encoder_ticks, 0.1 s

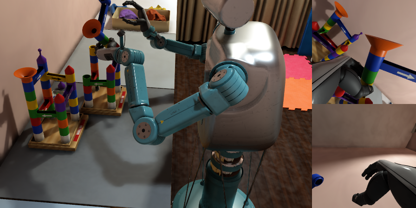R joints 18 44 -9 114 71 33 15, 548 -307 1164, 79 53 33, 7 -60 80, 57, tips 15 11 124, 21 82 125, 4 83 126. L joints 57 11 -43 111 21 -60 138, 575 -76 1106, 29 -96 5, -85 -24 46, 31, tips 16 -23 124, 22 -68 126, 4 -69 125. Torso joints 255. Base. Camera 176 1116 1663, 12 -81 -57, -98 -17 4
2255,2545,1947,3345,2858,2418,2214,57,15,11,124,21,82,125,4,83,126,2696,2173,1555,3310,2289,1364,3616,31,16,-23,124,22,-68,126,4,-69,125,255,0,0,2048

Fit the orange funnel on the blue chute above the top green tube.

2261,2548,1951,3337,2862,2417,2215,57,16,11,124,21,83,125,4,84,126,2749,2157,1522,3271,2259,1312,3580,16,19,-55,112,20,-45,118,4,-58,122,255,0,0,2048
